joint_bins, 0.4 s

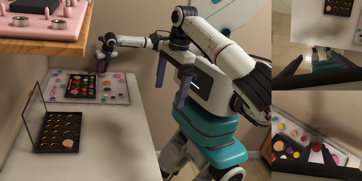R joints 126 108 -121 102 -122 91 78, 301 -677 36, 5 -39 -92, -99 -13 0, 42. L joints 126 25 -79 109 -50 101 -89, 291 64 293, 0 0 -100, 0 -100 0, 128. Torso joints 302. Base. Camera 713 643 683, -40 -78 -49, -91 40 11

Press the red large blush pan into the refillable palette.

132 110 150 148 145 160 137 63 128 128 128 127 128 128 128 255 127 128 128 128
